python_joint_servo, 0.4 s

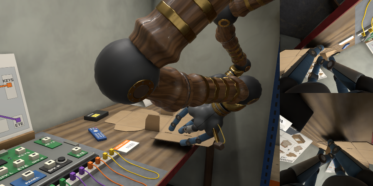R joints -1 73 123 82 -43 -93 141, 689 -466 75, 53 50 -68, -54 82 19, 0, tips 0 29 159, 22 -3 188, -1 38 190, -32 4 190. L joints 46 49 -139 124 -16 -93 27, 480 49 72, 73 0 -68, -18 96 -20, 0, tips 0 -25 162, 29 3 188, -1 -34 190, -32 -4 189. Torso joints 445. Base. Camera 30 727 401, 68 -70 -22, -72 -70 1
right.servo_j([-0.010, 1.272, 2.151, 1.427, -0.752, -1.615, 2.461])
right.gripper.move(0.000)
right.move_thumb(0.000, 0.029, 0.159)
right.move_index(0.022, -0.003, 0.188)
right.move_middle(-0.001, 0.038, 0.190)
right.move_ring(-0.032, 0.004, 0.190)
left.servo_j([0.808, 0.862, -2.419, 2.158, -0.282, -1.623, 0.474])
left.gripper.move(0.000)
left.move_thumb(0.000, -0.025, 0.162)
left.move_index(0.029, 0.003, 0.188)
left.move_middle(-0.001, -0.034, 0.190)
left.move_ring(-0.032, -0.004, 0.189)
torso.move(0.445)
base.move(0.000, 0.000, 0.000)

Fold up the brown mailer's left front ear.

right.servo_j([-0.011, 1.273, 2.156, 1.424, -0.759, -1.623, 2.470])
right.move_thumb(0.000, 0.031, 0.158)
right.move_index(0.034, 0.010, 0.189)
right.move_middle(-0.001, 0.036, 0.190)
left.servo_j([0.808, 0.858, -2.417, 2.154, -0.294, -1.614, 0.484])
left.move_thumb(0.000, -0.027, 0.161)
left.move_index(0.033, -0.015, 0.189)
left.move_middle(-0.001, -0.033, 0.189)
